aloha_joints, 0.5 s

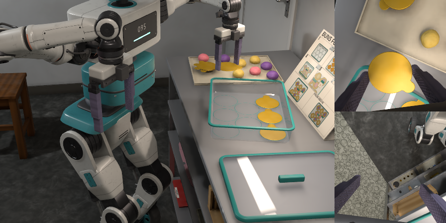R joints 2 110 20 116 -63 100 -148, 324 -391 271, 0 0 -100, 0 100 0, 128. L joints 98 98 -94 128 92 -94 8, 295 414 117, 0 0 -100, 39 92 0, 93. Torso joints 335. Base. Camera 1018 -1239 901, -46 74 -49, 85 53 0
[1.719, 1.704, -1.646, 2.243, 1.603, -1.641, 0.140, 0.73, 0.038, 1.912, 0.342, 2.031, -1.091, 1.738, -2.587, 1.00, 0.335, 0.000, 0.000, 0.000]

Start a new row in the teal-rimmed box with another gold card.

[1.676, 1.393, -1.637, 2.113, 1.604, -1.585, 1.182, 0.71, 0.038, 1.908, 0.338, 2.034, -1.096, 1.736, -2.586, 1.00, 0.337, 0.000, 0.000, 0.000]
